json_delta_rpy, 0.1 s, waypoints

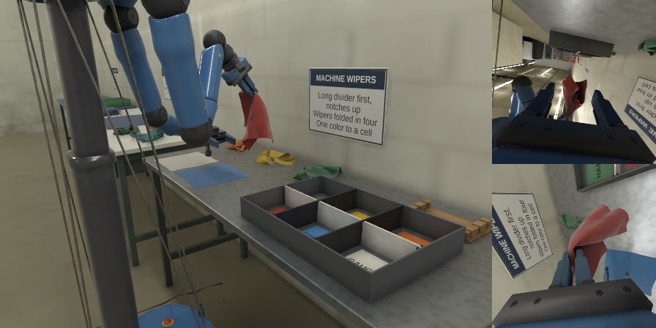R 446 -20 388, 62 0 -78, -78 1 -62, 12. L 433 183 169, 0 -100 -9, 100 0 0, 70. Base. Camera -264 -1117 512, 50 82 -29, 85 -53 -5

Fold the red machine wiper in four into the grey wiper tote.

{"right": {"position": {"x": -0.3, "y": 0.1, "z": -0.5}, "rotation": {"roll": -0.3, "pitch": 0.4, "yaw": 0.3}, "grip": 0.09}, "left": {"position": {"x": -0.1, "y": -0.6, "z": -0.3}, "rotation": {"roll": 0.7, "pitch": -0.1, "yaw": 0.2}}, "base": {"forward": 0.0, "left": -0.2, "turn_left": 0.0}}
